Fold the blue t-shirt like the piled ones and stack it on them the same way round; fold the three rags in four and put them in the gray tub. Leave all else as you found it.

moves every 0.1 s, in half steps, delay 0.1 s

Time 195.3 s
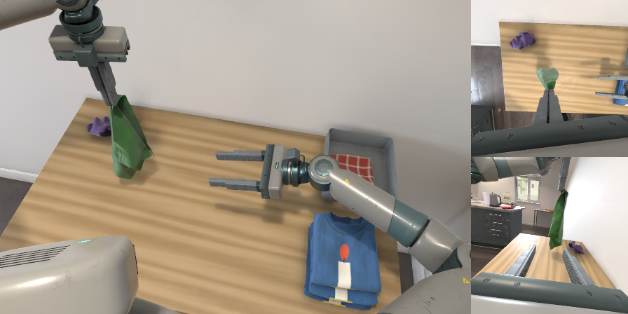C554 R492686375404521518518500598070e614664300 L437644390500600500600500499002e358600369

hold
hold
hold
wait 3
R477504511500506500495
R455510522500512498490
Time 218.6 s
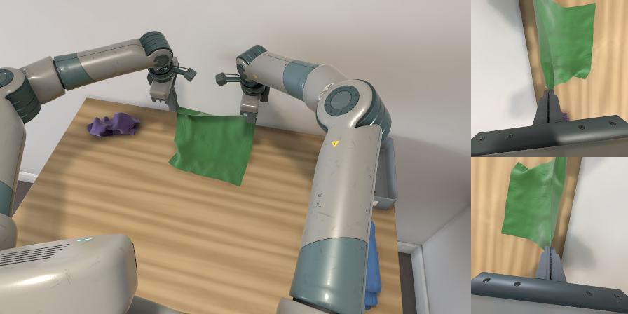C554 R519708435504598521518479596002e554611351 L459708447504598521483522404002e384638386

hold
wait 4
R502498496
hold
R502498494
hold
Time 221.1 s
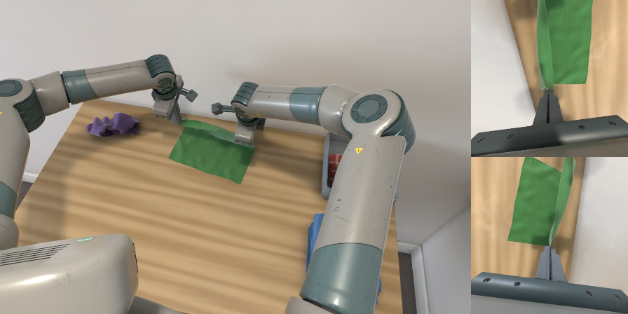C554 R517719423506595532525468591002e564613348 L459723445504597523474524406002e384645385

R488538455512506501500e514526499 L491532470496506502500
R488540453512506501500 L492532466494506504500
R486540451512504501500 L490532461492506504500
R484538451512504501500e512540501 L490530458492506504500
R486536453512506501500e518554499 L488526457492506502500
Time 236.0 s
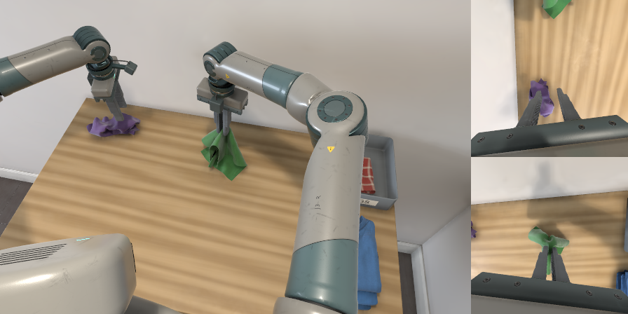C554 R499704420500600503591501460010e552620353 L418707439502600508499509400040e355636374

R587484484502492498500
R585490486502492498500
R583494486502492498500
R581498488502492498500
R581498488502492498500
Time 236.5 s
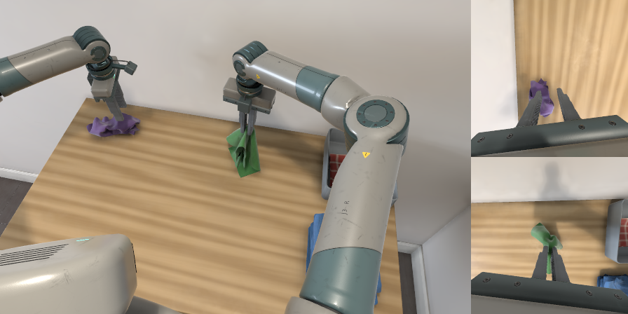C554 R516701418501600505594501465010e566617347 L418707439502600509499509400040e355636374

R581500486502490498500
R583500486504490498500
R585502486504490500500
R587504488502492500500
R587506488502492500500
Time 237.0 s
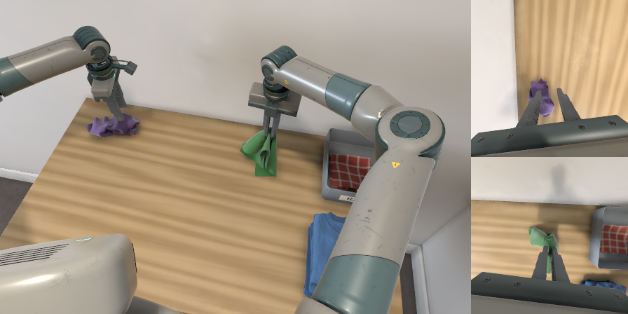C554 R533702416502600507596500472010e578617341 L418707439502600508499509400040e355636374

R587508488502492498500e543508470
R589510486502490498500e543508468
R591512486502490498500e541510470 Le506494506
R593516486502490498500
R589518488504492498500
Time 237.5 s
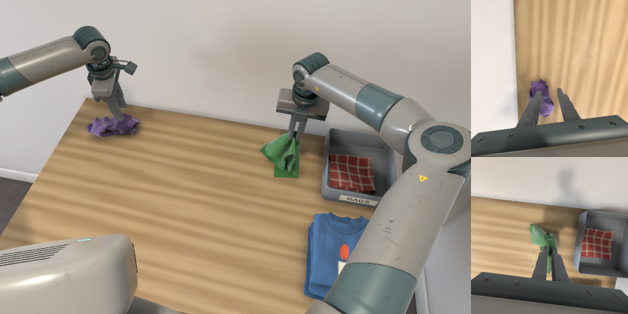C554 R552704415502600509598500478010e589618334 L418707439502600508499508400040e355636374

R562514491502494498500
R534506494
hold
hold
hold
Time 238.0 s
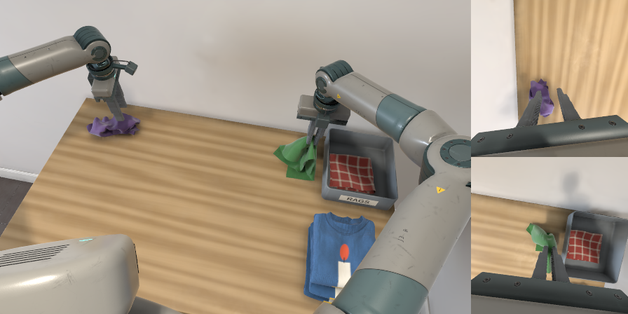C554 R564707414502599510598500482010e595621330 L418707439502600509499509400040e355635374

hold
hold
hold
hold
hold
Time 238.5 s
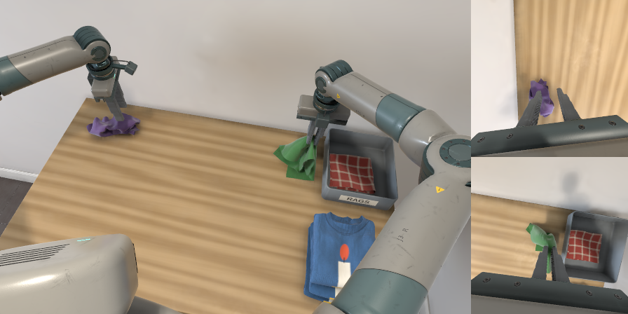C554 R564706414502599510598499482010e595620330 L418707439502600509499509400040e355635374

hold
hold
hold
R496468498500496500500 L503490486498502492500
R492440498500492500500 L505482474495504482500
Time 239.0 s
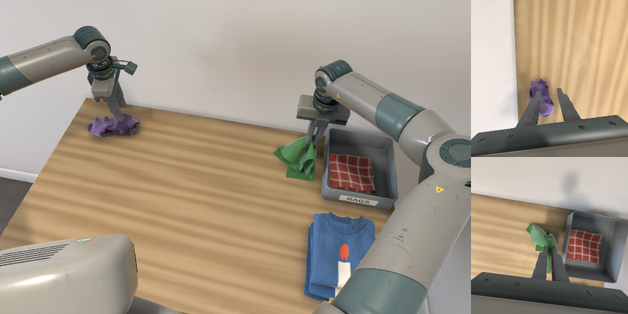C554 R564706414502599510598499482010e595620330 L418707439502600509499509400040e355635374

R484416497500488500500 L508476464493506474500
R480412495498488500500 L508474460493508472500
R476414495498488500500 L510478458491508472500
R476416495498488500500 L514480459491508472500
R472420493498488500500 L516482461491506470500
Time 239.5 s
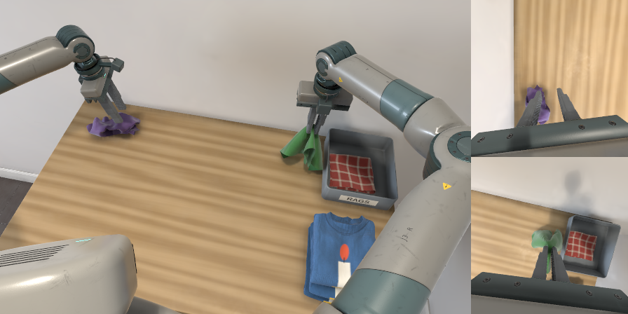C554 R560692413502600510599499489010e594613329 L420703433518598504496505400040e347637369

R470422491498486500500 L516482459491506470500
R464424488498478498500 L516484457491506472500
R459426484496470498500e476462505 L518486457491508472500
R451426478496462498500e474460507 L520490457493508470500
R445426472496460498500 L522492457493506468503
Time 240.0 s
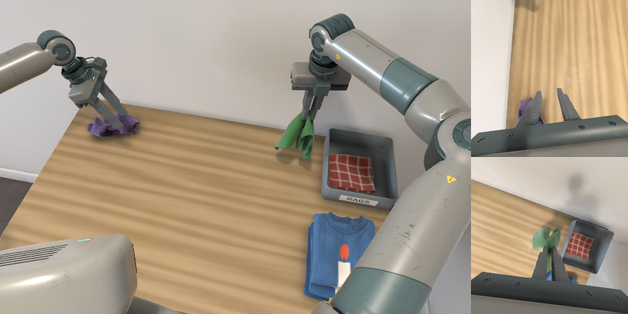C554 R554676412502600508600498502010e591605329 L423700425538593497492501400040e340640363

R438424465496458498500 L524492455495506468500
R432426461496458500500 L526492453495506468500
R426430457496458500500 L528492451495506468500
R424434455496458500500 L530492451495506468500
R424440455496458498500 L532492453495506468500
